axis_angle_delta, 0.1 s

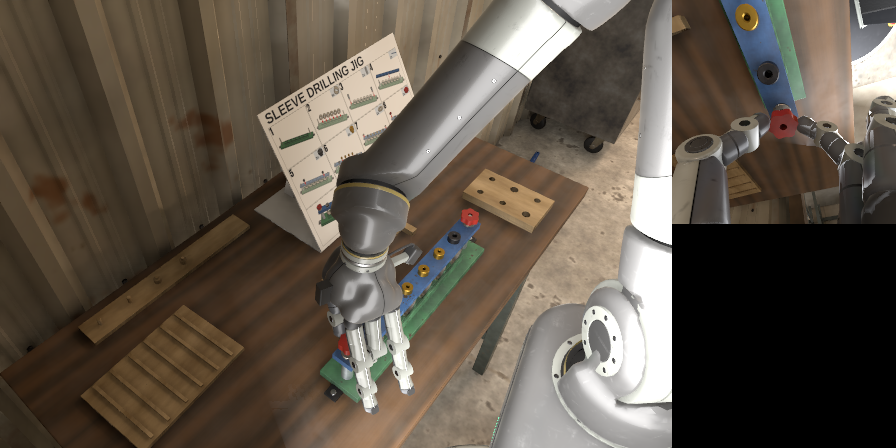R 391 13 121, 1 9 -100, -85 52 4, 28, tips 0 -28 175, 30 103 173, 0 24 177, -30 102 174. Base. Camera 217 410 816, 32 -62 -72, -88 -47 2

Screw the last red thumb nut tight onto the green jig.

position: 0.0 0.0 -0.5; rotation: -0.35 -0.39 -0.85 0.1; gripper: 1.4; thumb: 0.0 1.1 -0.3; index: 0.0 0.6 -0.5; middle: 0.0 -1.5 -0.5; ring: 0.0 0.6 -0.4
base: 0.0 0.0 0.0
